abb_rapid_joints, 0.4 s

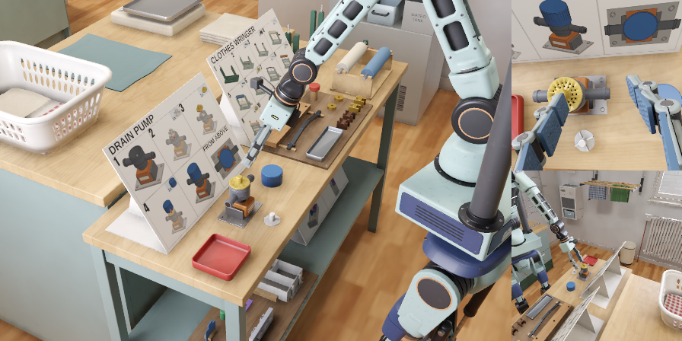R joints -17 24 11 124 -8 7 3, 481 242 162, 36 24 -90, 51 -86 -3, 72. Torso joints 441. Camera -443 1108 1051, 58 -55 -60, -69 -73 0
MoveAbsJ [-16.9,23.9,11.0,123.9,-7.5,7.3,3.0], vmax, fine, tool0;
g_MoveTo 72.2;
Set_torso [440.8];

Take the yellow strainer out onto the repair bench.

MoveAbsJ [-34.7,24.7,-1.1,128.1,-6.4,-6.8,6.0], vmax, fine, tool0;
